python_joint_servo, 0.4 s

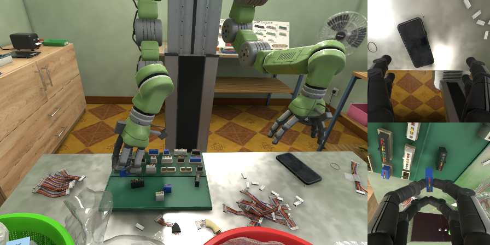R joints -7 11 18 82 110 129 113, 561 -238 82, 15 -38 -91, 93 35 1, 5, tips 18 -9 146, 18 12 145, -18 4 145, -18 -5 145. L joints 15 -22 78 51 128 137 -157, 467 301 117, 0 0 -100, 0 -100 0, 126, tips 18 74 147, 18 -74 147, -18 -74 147, -18 74 147. Torso joints 697. Base. Camera 998 -104 490, -85 6 -51, 5 100 4
right.servo_j([-0.121, 0.200, 0.307, 1.425, 1.914, 2.258, 1.967])
right.gripper.move(0.005)
right.move_thumb(0.018, -0.009, 0.146)
right.move_index(0.018, 0.012, 0.145)
right.move_middle(-0.018, 0.004, 0.145)
right.move_ring(-0.018, -0.005, 0.145)
left.servo_j([0.263, -0.381, 1.359, 0.894, 2.240, 2.388, -2.736])
left.gripper.move(0.126)
left.move_thumb(0.018, 0.074, 0.147)
left.move_index(0.018, -0.074, 0.147)
left.move_middle(-0.018, -0.074, 0.147)
left.move_ring(-0.018, 0.074, 0.147)
torso.move(0.697)
base.move(0.000, 0.000, 0.000)

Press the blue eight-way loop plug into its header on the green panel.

right.servo_j([-0.321, 0.226, 0.343, 1.336, 1.654, 2.572, 2.162])
right.gripper.move(0.000)
right.move_thumb(0.018, 0.017, 0.130)
right.move_index(0.018, -0.025, 0.122)
right.move_middle(-0.018, -0.031, 0.119)
right.move_ring(-0.018, 0.030, 0.120)
